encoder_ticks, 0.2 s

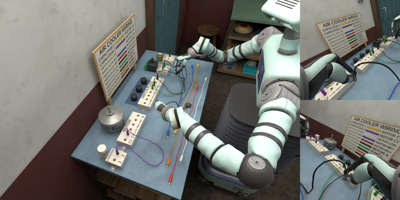R joints 43 27 -20 120 63 -90 68, 518 -40 908, 7 47 -88, 93 28 23, 0, tips 13 30 105, 14 49 106, 6 37 53. L joints 37 90 -34 115 102 -28 27, 517 269 908, 9 -48 -87, -93 26 -24, 1, tips 10 -29 105, 14 -47 106, 5 -38 53. Torso joints 180. Base. Camera 357 804 1581, 26 -63 -74, -93 -36 -2
2532,2355,1816,3413,2765,1024,2816,0,13,30,105,14,49,106,6,37,53,2464,3068,1662,3356,3207,1735,2352,1,10,-29,105,14,-47,106,5,-38,53,180,0,0,2048

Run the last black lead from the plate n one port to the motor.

2552,2274,1811,3322,2703,1154,2723,0,15,45,100,16,34,101,6,37,53,2428,2978,1739,3253,3425,1695,2113,0,13,-45,100,16,-31,101,5,-38,52,180,0,0,2048
